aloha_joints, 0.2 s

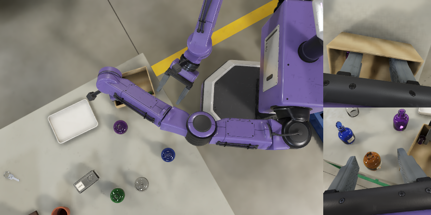R joints 133 15 55 116 45 17 80, 462 132 139, 41 71 -57, 87 -50 0, 72. L joints 95 7 71 39 77 100 21, 665 115 16, 0 0 -100, 38 -93 0, 48. Torso joints 675. Camera 470 323 1265, 1 -12 -99, -100 -8 -1
[1.661, 0.126, 1.242, 0.674, 1.345, 1.738, 0.364, 0.51, 2.317, 0.256, 0.967, 2.020, 0.789, 0.305, 1.399, 0.76, 0.675]

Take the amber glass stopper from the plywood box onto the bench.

[1.662, 0.128, 1.242, 0.678, 1.345, 1.738, 0.366, 0.39, 2.316, 0.257, 0.968, 2.020, 0.788, 0.305, 1.399, 0.76, 0.675]
